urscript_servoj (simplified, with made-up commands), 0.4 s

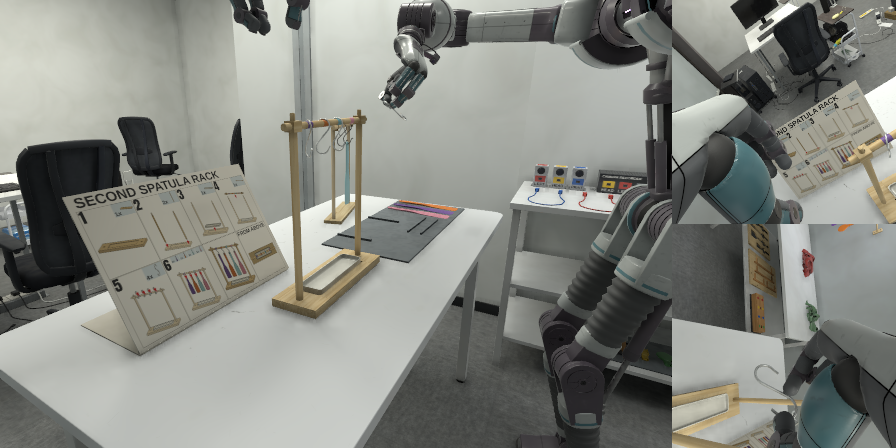R joints 106 32 -97 116 89 -38 -47, 569 140 408, 52 24 -82, -49 87 -6, 10, tips 24 35 134, 26 77 136, 9 54 82. L joints 104 78 -76 95 90 -71 4, 670 528 533, -2 0 -100, -97 25 2, 38, tips 21 -29 153, 29 -87 154, 6 -87 154. Torso joints 552. Base. Camera 420 1089 420, 27 -91 -30, -96 -28 -1
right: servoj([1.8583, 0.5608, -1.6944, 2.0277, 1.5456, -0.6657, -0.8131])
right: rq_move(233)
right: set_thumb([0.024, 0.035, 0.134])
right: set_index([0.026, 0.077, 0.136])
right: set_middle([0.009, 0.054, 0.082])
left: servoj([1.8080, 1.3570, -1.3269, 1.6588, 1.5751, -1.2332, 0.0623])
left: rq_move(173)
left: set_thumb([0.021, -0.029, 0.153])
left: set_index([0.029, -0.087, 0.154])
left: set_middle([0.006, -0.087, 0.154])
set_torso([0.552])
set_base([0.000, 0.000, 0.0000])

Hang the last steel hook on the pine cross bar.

right: servoj([1.7948, 0.5323, -1.6078, 1.9440, 1.7802, -0.7360, -1.2887])
right: rq_move(255)
right: set_thumb([0.024, 0.038, 0.132])
right: set_index([0.027, 0.073, 0.134])
right: set_middle([0.009, 0.054, 0.081])
left: servoj([1.8083, 1.3570, -1.3268, 1.6595, 1.5746, -1.2336, 0.0632])
left: rq_move(172)
set_base([0.000, 0.000, 0.0001])
